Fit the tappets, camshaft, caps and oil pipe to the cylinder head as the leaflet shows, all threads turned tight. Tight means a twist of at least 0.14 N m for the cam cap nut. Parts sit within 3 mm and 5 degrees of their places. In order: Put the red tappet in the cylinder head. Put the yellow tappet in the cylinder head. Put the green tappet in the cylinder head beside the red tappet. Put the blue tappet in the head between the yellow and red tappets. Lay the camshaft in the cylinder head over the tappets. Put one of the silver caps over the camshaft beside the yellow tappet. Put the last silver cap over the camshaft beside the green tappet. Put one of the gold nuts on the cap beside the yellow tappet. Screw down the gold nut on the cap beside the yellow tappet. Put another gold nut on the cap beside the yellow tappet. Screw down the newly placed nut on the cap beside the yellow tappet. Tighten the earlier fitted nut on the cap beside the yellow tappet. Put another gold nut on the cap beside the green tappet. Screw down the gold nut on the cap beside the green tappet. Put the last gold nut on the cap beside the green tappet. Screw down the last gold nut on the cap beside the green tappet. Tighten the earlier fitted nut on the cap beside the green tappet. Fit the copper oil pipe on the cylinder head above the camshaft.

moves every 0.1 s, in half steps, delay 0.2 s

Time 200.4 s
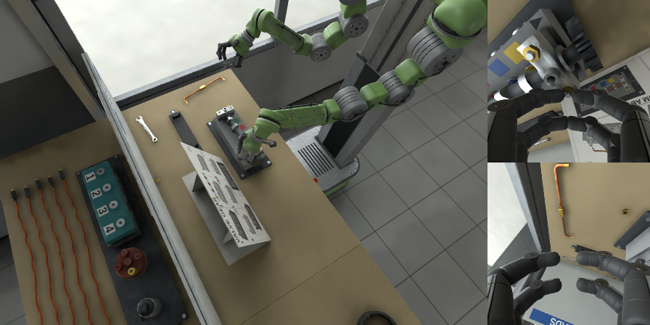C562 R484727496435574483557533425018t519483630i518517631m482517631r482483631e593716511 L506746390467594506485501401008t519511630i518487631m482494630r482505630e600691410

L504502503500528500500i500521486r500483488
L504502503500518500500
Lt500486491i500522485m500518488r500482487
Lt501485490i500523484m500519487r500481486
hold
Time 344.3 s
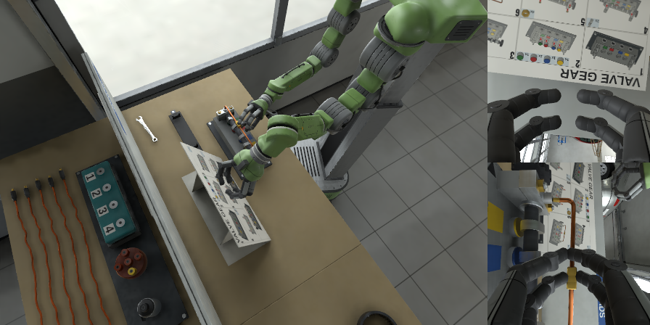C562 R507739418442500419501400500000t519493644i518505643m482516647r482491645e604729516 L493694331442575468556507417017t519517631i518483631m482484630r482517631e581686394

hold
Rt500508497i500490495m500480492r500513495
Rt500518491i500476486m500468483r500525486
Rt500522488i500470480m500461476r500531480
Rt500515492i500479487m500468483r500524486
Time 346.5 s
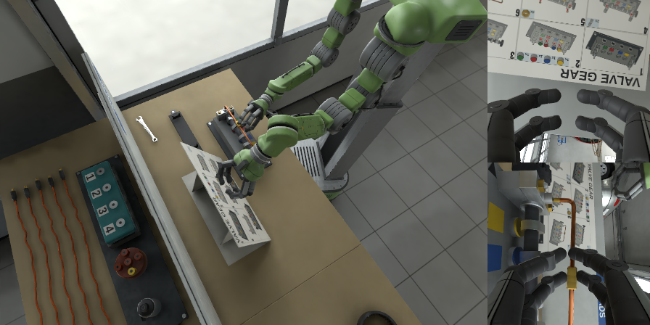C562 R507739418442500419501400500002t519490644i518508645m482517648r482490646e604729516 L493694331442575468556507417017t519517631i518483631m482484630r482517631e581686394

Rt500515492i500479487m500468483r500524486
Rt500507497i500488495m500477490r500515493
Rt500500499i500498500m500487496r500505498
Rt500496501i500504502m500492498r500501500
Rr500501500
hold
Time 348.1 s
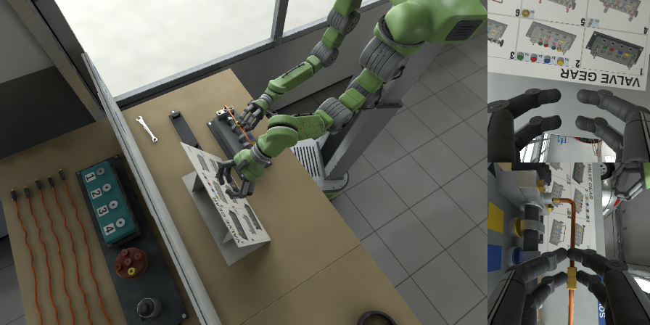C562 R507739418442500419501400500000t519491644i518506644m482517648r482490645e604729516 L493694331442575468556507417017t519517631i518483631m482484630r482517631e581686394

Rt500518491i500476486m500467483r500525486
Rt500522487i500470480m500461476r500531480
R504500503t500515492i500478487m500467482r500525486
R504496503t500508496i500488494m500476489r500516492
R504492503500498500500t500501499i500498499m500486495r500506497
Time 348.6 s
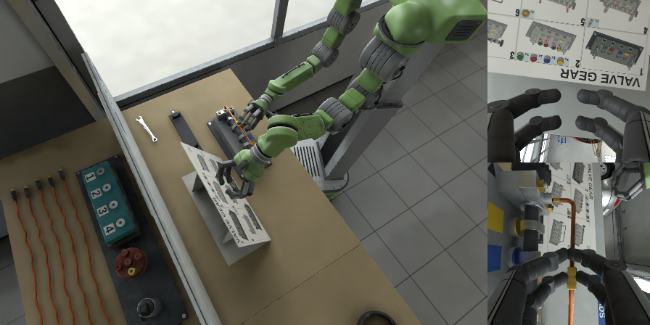C562 R507739418442500419501400500000t519494643i518504643m482515647r482492645e604729516 L493694331442575468556507417017t519517631i518483631m482484630r482517631e581686394

R504488503t500496501i500504502m500493498r500501500
R504488503i500504502
R504492503r500503499
R504496503500498500500t500507498i500491496m500484494r500514494
Rt500517492i500477486m500472485r500527485
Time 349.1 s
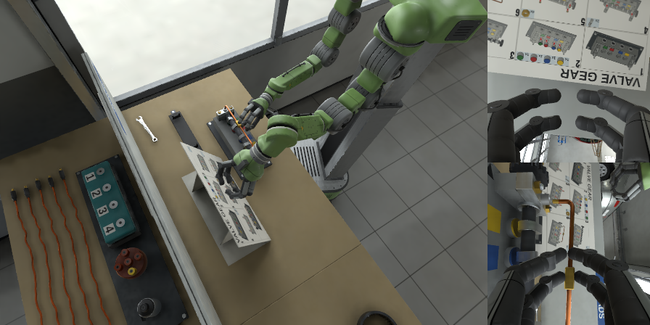C562 R508738418443500418501400500001t519490644i518507645m482514647r482487646e604728517 L493695331442575468556507417017t519517631i518483631m482484630r482517631e581686394

R504500503t500522488i500470480m500465478r500535479
R503504501t500515491i500478486m500471483r500529484
R501508502t500508496i500487493m500480490r500520491
R501510502t500500499i500497499m500490496r500510497
R501508502t500496501i500504502m500496499r500504499
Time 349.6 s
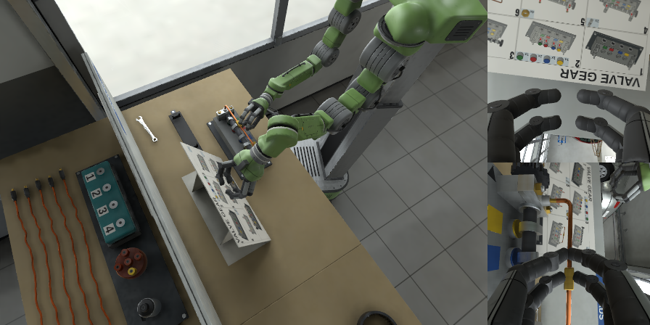C562 R508738418443500418500400499000t519494643i518504643m482512646r482488646e604728517 L493695331442575468556507417017t519517631i518483631m482484630r482517631e581686394

Rt500496501
Rt500498501m500495498
Rt500507497i500491495m500485493r500514494
Rt500517492i500477487m500472485r500527486
Rt500522488i500470480m500464478r500535479
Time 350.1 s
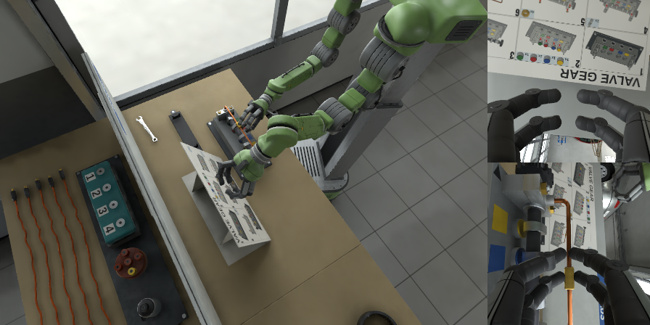C562 R508740418443500418501400499002t519490644i518508645m482514647r482487646e604729517 L493695331442575468556507417017t519517631i518483631m482484630r482517631e581686394

R502498504t500515492i500478487m500471484r500529485
Rt500508496i500487493m500480490r500519491
Rt500501499i500497499m500489495r500510496
Rt500496501i500504502m500496498r500503499
R502498504
Rm500495498r500504499
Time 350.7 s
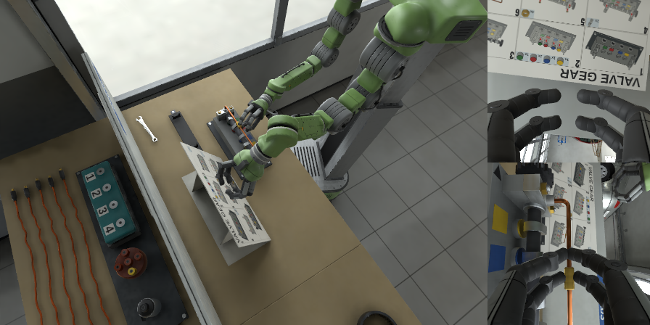C562 R508740418443500418501400499000t519493643i518505643m482513646r482488646e604729517 L493695331442575468556507417017t519517631i518483631m482484630r482517631e581686394

Rt500507498i500491496m500485494r500514494
Rt500517492i500477487m500472486r500527486
Rt500522488i500470480m500465479r500535479
Rt500515492i500478486m500471484r500529484
Rt500508496i500487493m500480491r500520491
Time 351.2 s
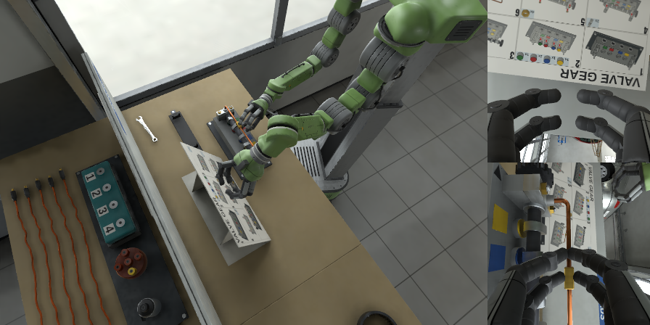C562 R508740418443500418501400499000t519494644i518505644m482512646r482488646e604729517 L493695331442575468556507417017t519517631i518483631m482484630r482517631e581686394

Rt500500499i500497499m500490496r500510496
Rt500496501i500503502m500496499r500504499
Ri500504502
Rt500498501i500503501r500504499
Rt500496501i500505501m500498499r500501499
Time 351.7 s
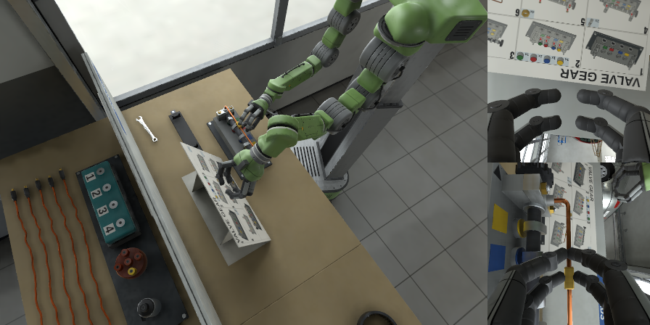C562 R508740418443500418501400499000t519492644i518505644m482513646r482487646e604729517 L493695331442575468556507417017t519517631i518483631m482484630r482517631e581686394

Rt500491502i500511502m500503500r500496500
Rt500488502i500514502m500506500r500494500
Rt500491501i500511501m500507500r500494500
Rt500496500i500506500m500505500
Ri500501500m500502500
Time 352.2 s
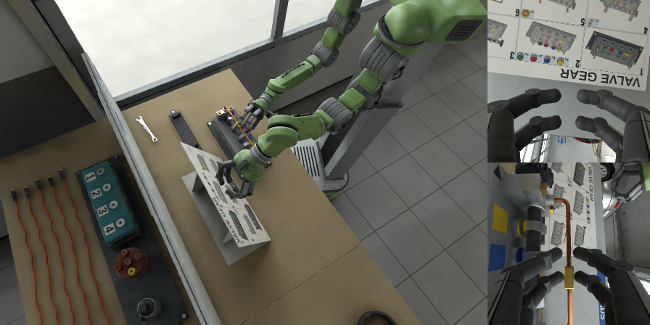C562 R508740419443500418501400499017t519483646i518516647m482516647r482484646e604729517 L493695331442575468556507417017t519517631i518483631m482484630r482517631e581686394

hold
Ri500499500
Rt500501500
hold
R504498504t500497500i500503499m500504500r500496500
R512496516t500491500i500509499m500510500r500490500
R520494528t500486500i500514500m500515500r500485500
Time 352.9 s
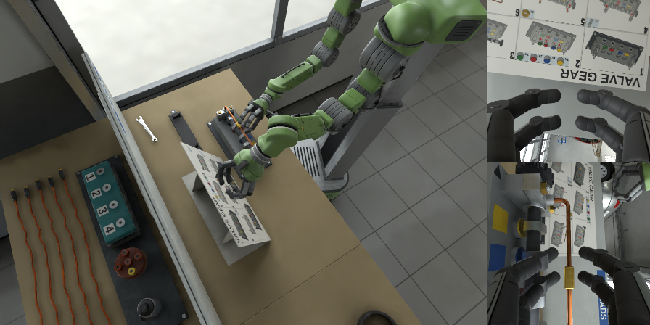C562 R508740419443500418501400499026t519479646i518521647m482520647r482480646e604729517 L493695331442575468556507417017t519517631i518483631m482484630r482517631e581686394

R528490538t500486500i500515500m500515500r500485500
R530480543i500510500r500490500
R534462546
R534440546m500502500
R529418532
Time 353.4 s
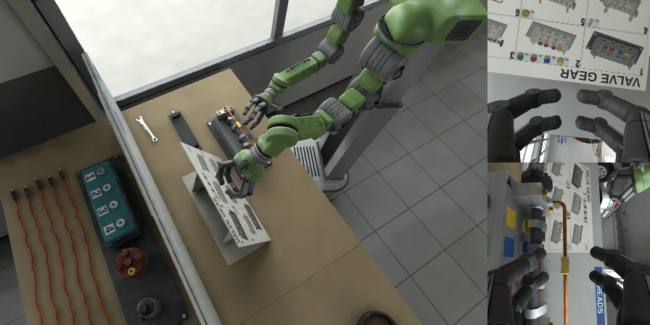C562 R514737427443500418501400499058t519463646i518537646m482537647r482463647e611728522 L493694331442575468556507417017t519517631i518483631m482484630r482517631e581686394

R522406518
R518408509
R515420508
R513436507
R510456506
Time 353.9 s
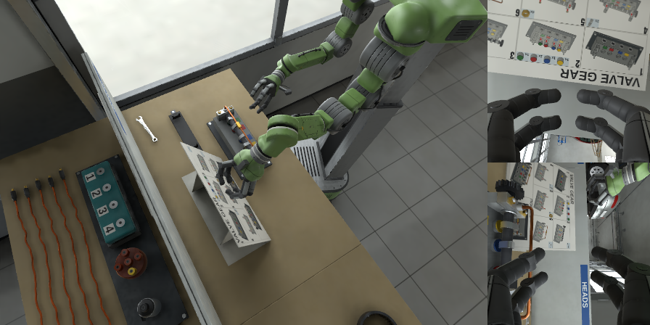C562 R520716433443500418501400499060t519462646i518538646m482538647r482462647e619723527 L493694331442575468556507417017t519517631i518483631m482484630r482517631e581686394

R506476504
hold
hold
hold
hold
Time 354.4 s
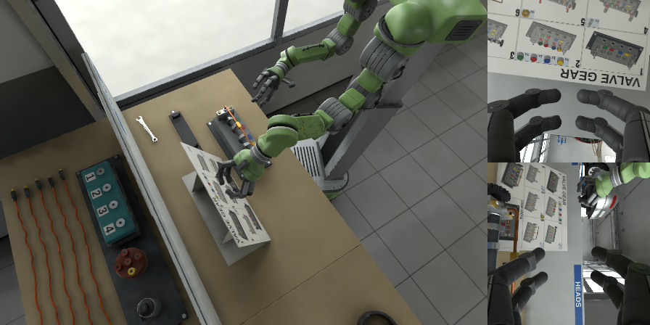C562 R521708433443500418501400499060t519462646i518538646m482538647r482462647e620720527 L493694331442575468556507417017t519517631i518483631m482484630r482517631e581686394

hold
hold
hold
hold
hold
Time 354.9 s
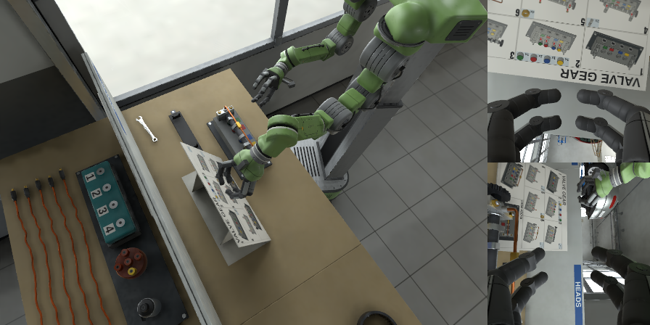C562 R521708433443500418501400499060t519462646i518538646m482538647r482462647e620720527 L493695331442575468556507417017t519517631i518483631m482484630r482517631e581686394

hold
hold
hold
hold
hold
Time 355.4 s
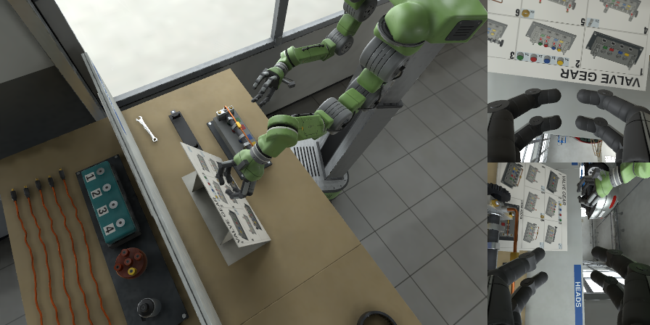C562 R521708433443500418501400499060t519462646i518538646m482538647r482462647e620720527 L493695331442575468556507417017t519517631i518483631m482484630r482517631e581686394

done
